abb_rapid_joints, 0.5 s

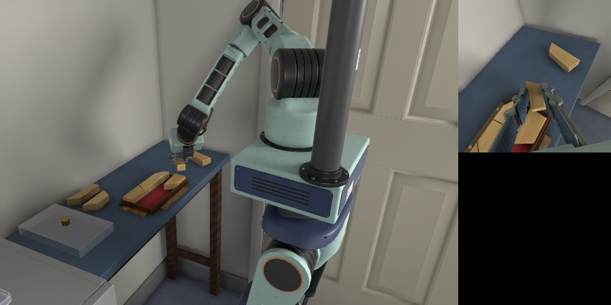R joints 54 73 45 131 32 -74 139, 482 -163 83, 52 -44 -73, -65 -76 0, 28. Torso joints 446. Base. Camera -212 723 625, 44 -79 -42, -87 -50 2
MoveAbsJ [54.0,73.4,44.7,131.4,32.3,-73.8,139.2], vmax, fine, tool0;
g_MoveTo 28.3;
Set_torso [446.5];
Set_base [0.0,0.0,0.0];

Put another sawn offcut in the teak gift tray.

MoveAbsJ [34.8,84.2,57.3,122.6,58.2,-99.0,156.9], vmax, fine, tool0;
g_MoveTo 17.6;
